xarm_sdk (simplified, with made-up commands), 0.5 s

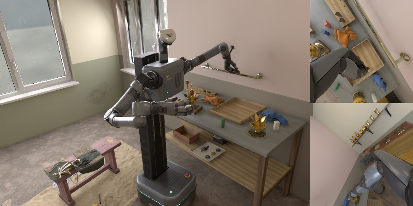R 439 -343 456, 20 98 -6, 98 -20 -1, 96, tips 17 -10 123, 28 100 125, 6 105 125, -18 104 121. L 325 603 347, 82 4 -58, 57 -23 79, 0, tips 17 -40 123, 24 -53 125, 6 -52 124, -14 -42 56. Base. Camera 1044 -1224 933, -61 68 -41, 76 65 -7
right.set_servo_cartesian([439.4, -343.2, 456.2, -166.5, -86.4, 65.0])
right.set_gripper_position(850)
right.move_thumb(16.7, -10.4, 122.6)
right.move_index(28.4, 99.7, 125.5)
right.move_middle(5.6, 104.7, 124.9)
right.move_ring(-17.7, 104.3, 121.1)
left.set_servo_cartesian([324.6, 603.0, 346.8, 126.2, -12.1, 84.1])
left.set_gripper_position(0)
left.move_thumb(16.8, -39.8, 122.9)
left.move_index(24.0, -53.4, 125.0)
left.move_middle(5.6, -51.7, 123.9)
left.move_ring(-13.5, -42.2, 56.3)
base.move(0.0, 0.0, 0.0)

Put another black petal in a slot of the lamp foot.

right.set_servo_cartesian([439.7, -343.2, 456.0, -166.1, -86.4, 64.6])
right.move_thumb(16.9, -11.1, 122.1)
right.move_index(28.7, 104.1, 123.8)
right.move_ring(-18.0, 104.8, 121.1)
left.set_servo_cartesian([436.2, 522.5, 319.2, 127.7, 3.7, 75.6])
left.move_thumb(20.8, -63.8, 112.9)
left.move_index(23.0, -37.4, 118.0)
left.move_middle(5.6, -40.7, 118.9)
left.move_ring(-13.5, -43.2, 56.3)
